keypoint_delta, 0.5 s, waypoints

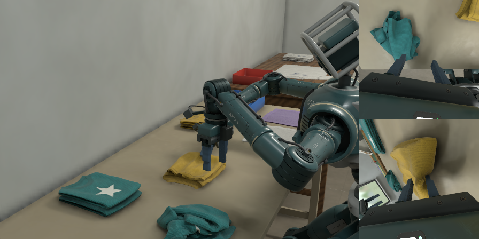R 96 639 1561, -32 64 -70, 28 77 57, 32. L 102 498 1175, 0 100 0, 63 0 78, 66. Base. Camera 676, 0 30 95, 100 0 0

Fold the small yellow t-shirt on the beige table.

R501504501504514511494485490 L500500500 B500500500
